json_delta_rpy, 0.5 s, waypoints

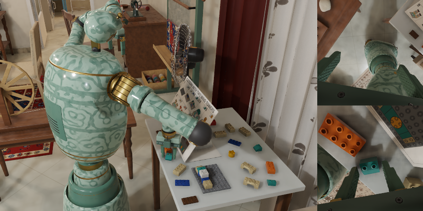R 305 -253 20, -1 0 -100, 58 -82 0, 45. L 351 220 429, 0 1 -100, 1 -100 -1, 110. Base. Camera -457 -1094 932, 56 67 -49, 76 -65 -1

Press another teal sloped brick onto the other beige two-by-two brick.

{"right": {"position": {"x": 0.6, "y": -0.1, "z": -1.4}, "rotation": {"roll": 0.1, "pitch": 0.0, "yaw": -0.1}, "grip": 0.07}, "left": {"position": {"x": 0.0, "y": 0.1, "z": -0.1}}, "base": {"forward": 0.0, "left": 0.1, "turn_left": 0.0}}
